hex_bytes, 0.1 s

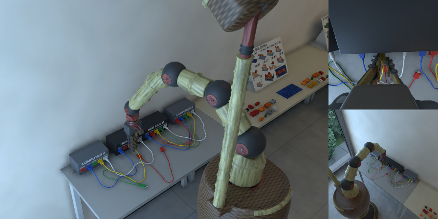R -140 1373 1446, 0 100 0, 76 0 65, 14. Base. Camera 1423, 2 61 79, 100 -3 0

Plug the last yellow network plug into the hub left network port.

84E80B7F4800800800F07800800800
